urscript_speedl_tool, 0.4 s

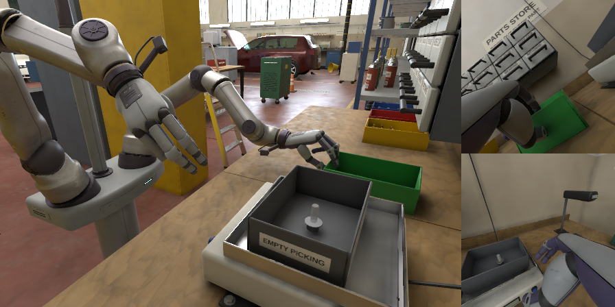R -69 172 421, 56 82 13, 23 0 -97, 70, tips 16 8 136, 26 94 138, 5 95 138, -11 31 88. L 293 337 710, 66 65 -38, -56 76 32, 14, tips 16 -31 137, 23 -63 138, 6 -59 137, -11 -28 71. Camera 391, -1 39 92, 100 2 0

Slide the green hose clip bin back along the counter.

speedl(in_tool([0.000, 0.000, 0.000, 0.00, 0.00, 0.00]), a=5) # right
rq_move(86) # right
set_thumb([0.000, 0.000, 0.000]) # right
set_index([0.000, 0.000, 0.000]) # right
set_middle([0.000, 0.000, 0.000]) # right
set_ring([0.000, 0.000, 0.000]) # right
speedl(in_tool([-0.002, -0.001, 0.002, 0.00, 0.00, 0.00]), a=5) # left
rq_move(211) # left
set_thumb([-0.003, 0.030, 0.005]) # left
set_index([0.000, -0.021, 0.005]) # left
set_middle([0.000, -0.015, 0.004]) # left
set_ring([0.000, 0.000, 0.002]) # left
